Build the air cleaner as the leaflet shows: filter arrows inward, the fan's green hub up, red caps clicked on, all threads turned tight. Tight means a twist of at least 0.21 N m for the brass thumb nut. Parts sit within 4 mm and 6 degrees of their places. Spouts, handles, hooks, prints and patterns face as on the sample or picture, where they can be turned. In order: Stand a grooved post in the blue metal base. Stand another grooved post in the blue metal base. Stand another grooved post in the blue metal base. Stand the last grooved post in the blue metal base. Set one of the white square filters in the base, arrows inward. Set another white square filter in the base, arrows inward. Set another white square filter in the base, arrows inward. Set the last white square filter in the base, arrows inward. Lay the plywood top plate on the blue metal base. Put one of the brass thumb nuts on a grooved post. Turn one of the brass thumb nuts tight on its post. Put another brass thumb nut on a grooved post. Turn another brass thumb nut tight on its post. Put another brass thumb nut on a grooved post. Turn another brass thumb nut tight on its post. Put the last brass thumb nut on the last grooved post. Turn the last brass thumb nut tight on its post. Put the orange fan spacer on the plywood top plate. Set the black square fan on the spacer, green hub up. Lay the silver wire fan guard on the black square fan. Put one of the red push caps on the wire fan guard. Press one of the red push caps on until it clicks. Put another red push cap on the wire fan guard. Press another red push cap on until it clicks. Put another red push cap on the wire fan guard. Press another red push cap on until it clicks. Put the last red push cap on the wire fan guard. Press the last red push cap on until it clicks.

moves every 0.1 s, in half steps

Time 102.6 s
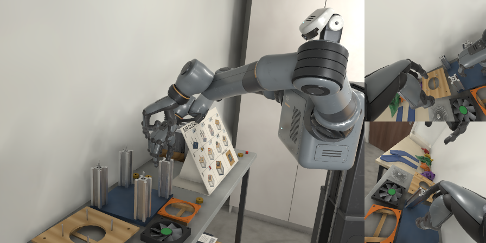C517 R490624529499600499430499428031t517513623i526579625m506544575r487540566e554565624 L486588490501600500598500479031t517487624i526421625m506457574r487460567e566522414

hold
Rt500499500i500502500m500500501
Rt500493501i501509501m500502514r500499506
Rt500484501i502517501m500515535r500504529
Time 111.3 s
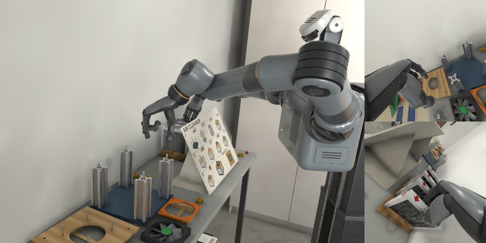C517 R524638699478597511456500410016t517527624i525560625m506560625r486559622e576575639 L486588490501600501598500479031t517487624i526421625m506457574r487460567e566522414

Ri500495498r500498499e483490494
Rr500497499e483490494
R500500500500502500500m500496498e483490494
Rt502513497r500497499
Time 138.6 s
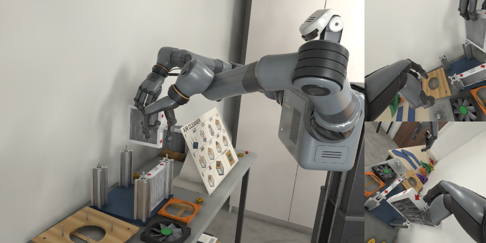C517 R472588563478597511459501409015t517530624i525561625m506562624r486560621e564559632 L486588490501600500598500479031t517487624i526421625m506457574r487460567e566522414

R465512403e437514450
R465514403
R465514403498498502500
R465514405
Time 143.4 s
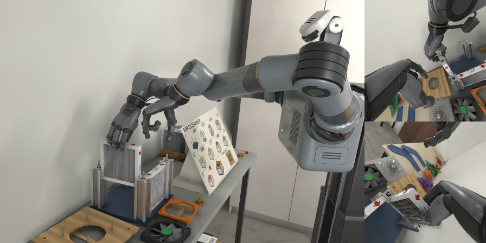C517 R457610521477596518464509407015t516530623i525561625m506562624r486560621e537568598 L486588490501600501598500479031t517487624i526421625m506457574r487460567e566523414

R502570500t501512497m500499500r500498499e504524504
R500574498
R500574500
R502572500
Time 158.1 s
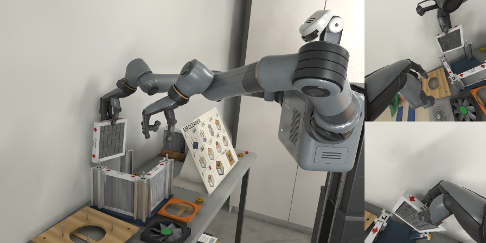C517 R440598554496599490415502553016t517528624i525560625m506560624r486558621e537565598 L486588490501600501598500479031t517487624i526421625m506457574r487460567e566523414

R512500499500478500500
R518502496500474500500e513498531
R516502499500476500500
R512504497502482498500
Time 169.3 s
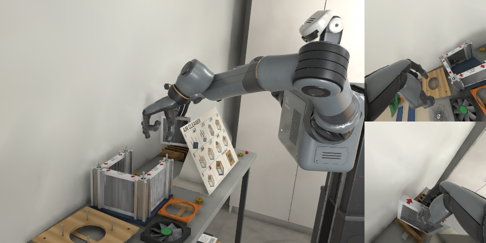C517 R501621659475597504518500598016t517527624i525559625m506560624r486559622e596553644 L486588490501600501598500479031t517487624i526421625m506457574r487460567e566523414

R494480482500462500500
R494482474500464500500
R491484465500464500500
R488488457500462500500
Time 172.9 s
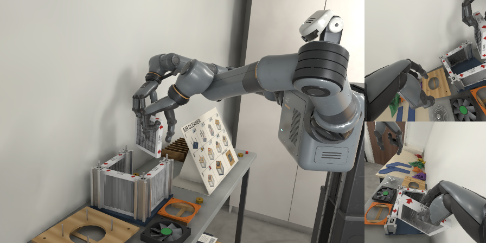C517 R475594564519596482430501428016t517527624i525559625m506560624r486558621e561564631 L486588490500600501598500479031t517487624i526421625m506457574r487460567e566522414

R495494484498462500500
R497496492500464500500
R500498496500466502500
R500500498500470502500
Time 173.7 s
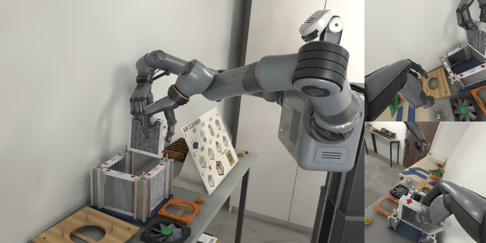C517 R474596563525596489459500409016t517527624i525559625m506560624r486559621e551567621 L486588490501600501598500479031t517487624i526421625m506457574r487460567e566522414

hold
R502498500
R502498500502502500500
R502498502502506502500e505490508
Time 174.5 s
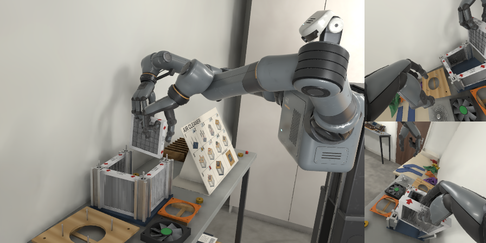C517 R476595563521597490448502415016t516527624i525559625m506560624r486560621e555565625 L486588490501600501598500479031t517487624i526421625m506457574r487460567e566523414

R508498501502518504500
R506498501502514502500
R504500502502510502500
R502506500
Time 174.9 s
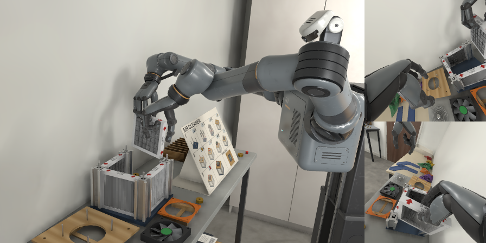C517 R477595563518598489440503420016t516527624i525559625m506560624r486560621e559564628 L486588490501600501598500479031t517487624i526421625m506457574r487460567e566523414

R500512500500502500500
R500512500
R502510502
R502506504500498500500t502513497r500499500
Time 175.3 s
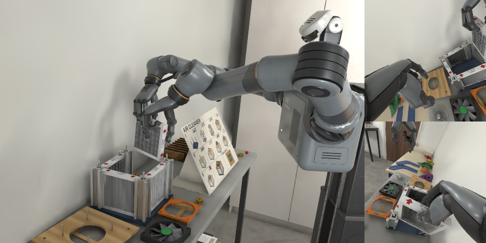C517 R477598564519598489440503420016t516527624i525559625m506560624r486560621e559565629 L486588490501600501598500479031t517487624i526421625m506457574r487460567e566523414

R505502506500494500500
R504500498500484500500
R501500490500478500500
R499502484500476500500
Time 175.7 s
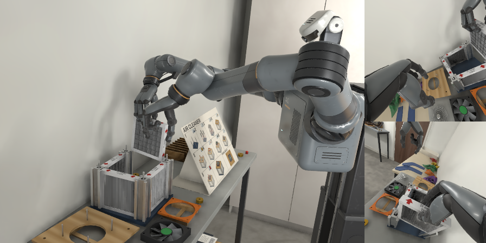C517 R477598563519598492450502413016t517527624i525559625m506560625r486560621e557566627 L486588490500600501598500479031t517487624i526421625m506457574r487460567e566523414

R499502484500476500500
R497504488500482498500
R497506492500490498500
R498506496500492498500
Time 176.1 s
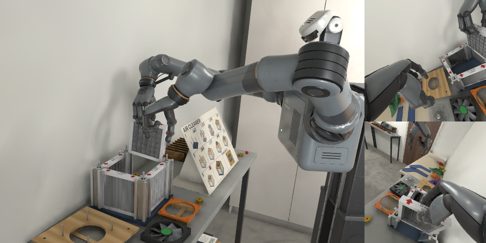C517 R477599560521597494461503408016t517528624i525559625m506560625r486560621e553568623 L486588490501600501598500479031t517487624i526421625m506457574r487460567e566523414

R498504498500494498500
R498504502500502498500
R500504504500508498500
R500504504
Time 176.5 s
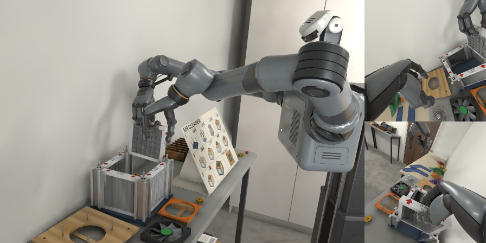C517 R476600561523597493460503408016t517528624i525559625m506560625r486560621e553568623 L486588490501600501598500479031t517487624i526421625m506457574r487460567e566523414

R498502500498498500500
hold
hold
hold
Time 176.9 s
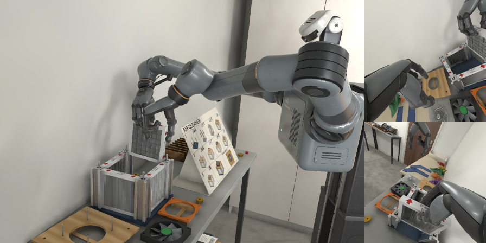C517 R476601561523597493461502408016t517528624i525559625m506560625r486560621e552568622 L486588490501600501598500479031t517487624i526421625m506457574r487460567e566523414

hold
R494506505500500496500
R489516507497500492500
R488532505497500492500e489506487
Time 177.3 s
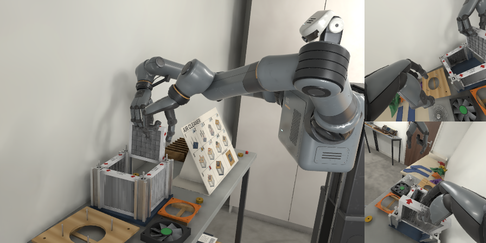C517 R475603562526596491461503408016t517528624i525559625m506560625r486560621e551569621 L486588490500600501598500479031t517487624i526421625m506457574r487460567e566523414

R492544505497500494500
R496556502
R500568502
R502572500
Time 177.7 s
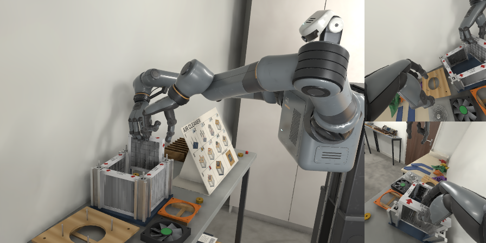C517 R474616562528596491461503408016t517528624i525559625m506560625r486560621e550573619 L486588490501600501598500479031t517487624i526421625m506457574r487460567e566523414

R502572500
R500572500
R500570500e501522494
R500556500
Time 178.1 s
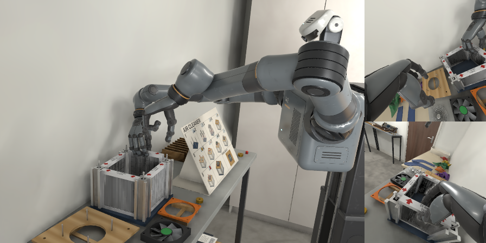C517 R474632562528595491461503408016t517528624i525559625m506560625r486560621e551580618 L486588490501600501598500479031t517487624i526421625m506457574r487460567e566522414

R500538500
R502518500
R500504500
R500500500
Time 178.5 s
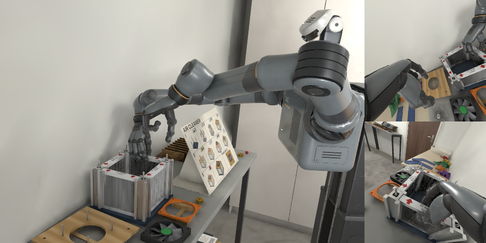C517 R474635562528596491461502408016t517528624i525559625m506560625r486560621e551582617 L486588490501600501598500479031t517487624i526421625m506457574r487460567e566522414

hold
Rt501510498i499493498m500499500
Rt500503499i500497499m500499500r500499500
Rt500499500i500501500m500501500r500501500
Rt500499500i500501500m500502500r500502500
Rt500499500i500502500m500503500r500503500
Rt500498500i500503500m500503500r500503500
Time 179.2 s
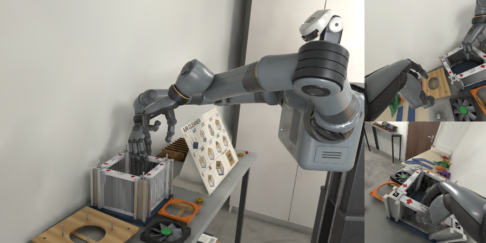C517 R474635562528596491461502408020t517525624i525561625m506563625r486562621e551582617 L486588490501600501598500479031t517487624i526421625m506457574r487460567e566522414

Rt500495500i501507500m500506500r499507500
Rt500493500i501511500m500509500r499509500
Rt500496500r499508500
Rt500499500
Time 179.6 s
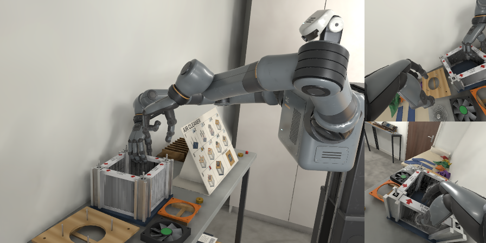C517 R474635562528596491461502408035t517520624i526572625m506571625r485571621e551582617 L486588490501600501598500479031t517487624i526421625m506457574r487460567e566522414

hold
hold
Rt500501500
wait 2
Lt500501500i500498500m500500501
Lt500506501i501492501m500498512
Lt500515501i502482501m500490532
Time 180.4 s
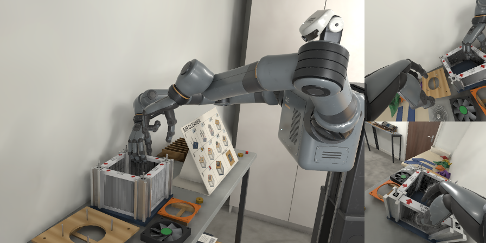C517 R474635562528596491461502408034t517521624i526573625m506572625r485572621e551582617 L486588490501600501598500479034t517488624i527419625m506457577r487460567e566522414

Lt500521499i502480500m500461546
Lt500520497i502482497m500440537
Li501489497m500454519
Lm500472502
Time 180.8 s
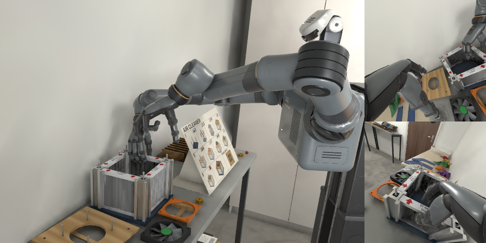C517 R474635562528596491461502408034t517521624i526573625m506572625r485572621e551582617 L486588490501600501598500479095t516511622i529397625m506402625r487460567e566522414

Lm500488500
Lm500492500
hold
hold
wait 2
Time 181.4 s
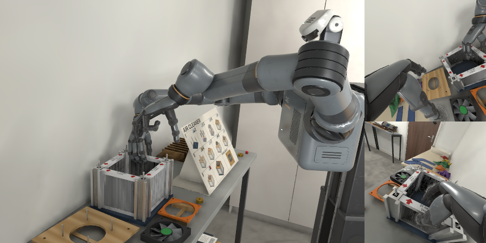C517 R474635562528596491461502408034t517521624i526573625m506572625r485572621e551582617 L486588490501600501598500479096t516513622i529396624m506393625r487460567e566522414

R500496500 L500502498t500498501i500500501
R500480500 L493516495500502500500t500488502i499505501m500506500
R500460502 L485534491500504500500i499510501m500511500
R497438508503502506500 L475554486500508500500i499506500m500511499
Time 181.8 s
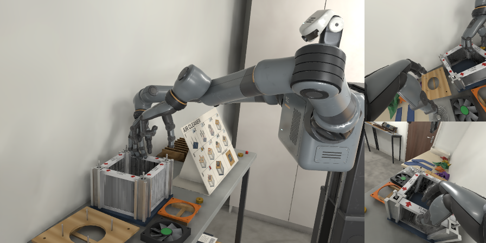C517 R474631562528596491461502408034t517521624i526573625m506572625r485572621e551580618 L485592489501600501597500478088t516504623i528401625m506398625r487460567e565524414

R494422517505506510500 L466570481500510500500i500504499m500504499
R492410525505508516500 L462580479500510500500i500499500
R493408529506508518500e519454530 L460584480500510500500i500502500m500502500e469530509
R491404531508508517500 L460586480500510500500e467532511
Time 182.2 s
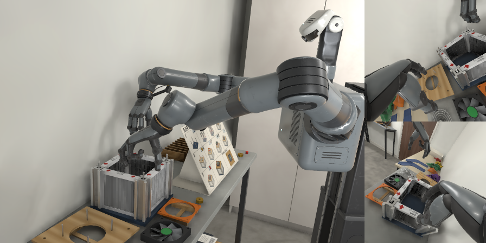C517 R472613567517598493456502410034t517521624i526573625m506572625r485572621e555572624 L476609485501600500595499470081t517501623i528404625m506403624r487460567e559530415

R491406531508510517500 L458586478500512502500i500502500e467536511
R491412529508508517500 L458588476500512502500
R490424525507508515500 L458586476502510500500
R494442519505506512500 L458586478502510500500
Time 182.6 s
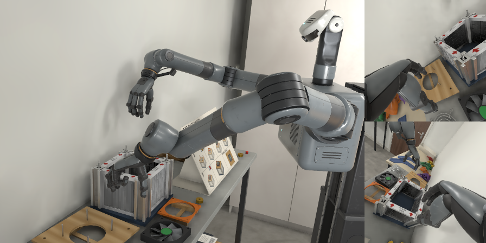C517 R469592574503600499449501414034t517521624i526573625m506572625r485572621e558564628 L466630479502600500592499461078t517501623i528406625m506406624r487460567e551539418

R495462513503504506500 L458586478500512502500
R497480508502502502500 L458586478500512502500e464548527
L458586478500510500500e465542535
R500500500 L460578480500510502500
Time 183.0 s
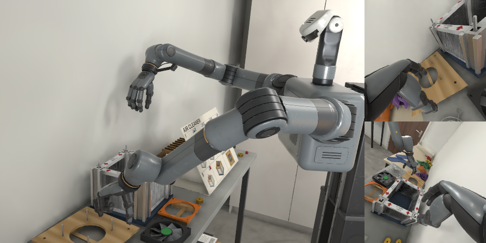C517 R468589576501600501448501415034t517521624i526573625m506572625r485572621e559562628 L457649474502600500588499453078t517501624i528406625m506406624r487460567e543549425

L466568483500508502500e475550528
L481552490e483548516
L494536497e496544498
L498518498e503528492
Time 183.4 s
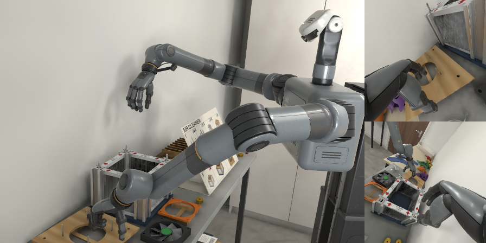C517 R468589576501600500448501415034t517521624i526573625m506572625r485572621e559561628 L454660473501600500587499451078t516501624i528406625m506406624r487460567e539558428

hold
hold
hold
L500512498
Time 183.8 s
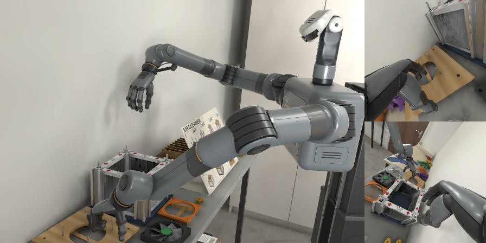C517 R468589576501600500448501415034t517521624i526573625m506572625r485572621e559562628 L454660473501600500587499451078t516501624i528406625m506406624r487460567e540560428

L500524498500502500500
L500532498
L498530498
L500526500
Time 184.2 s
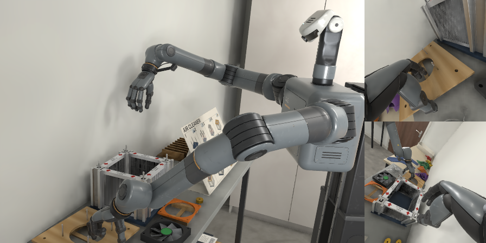C517 R468589575501600500448501415034t517521624i526573625m506572625r485572621e559562628 L454667472501600500587499450078t516501624i528406625m506406624r487460567e539564429

L500520500
hold
L500504500
hold
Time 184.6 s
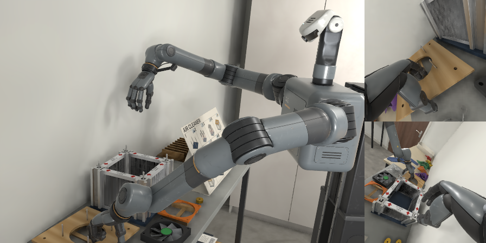C517 R468589575501600500448501415034t517521624i526573625m506572625r485572621e559562628 L454669472501600500587499450078t516501624i528406625m506406624r487460567e539566430

hold
Lt500497500i500502500m500503500
Lt500495500i500505500m500505500
Lt500495500m500505500
Lt500495500i500505500m500505500
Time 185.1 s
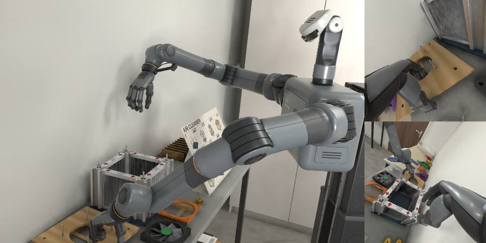C517 R468589575501600500448501415034t517521624i526573625m506572625r485572621e559562628 L454669472501600500587499450069t517496623i527410625m506411624r487460567e539566430

Lt500495500i500505500m500505500
Lt500495500i500505500m500505500
Lt500495500i500505500m500505500
Lt500495500i500505500m500505500
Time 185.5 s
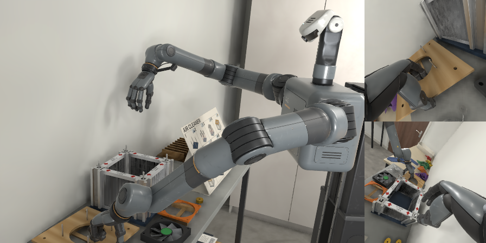C517 R468589575501600500448501415034t517521624i526573625m506572625r485572621e559562628 L454669472501600500587499450059t517491623i527416625m506416624r487460567e539566430

Lt500501500i500505500m500505500
Lt500499500i500501500m500501500
Lt501486499i500505499m500505499r500500499
Lt502472496i499510499m500510498r500500497
Lt503464493i499515498m500515496
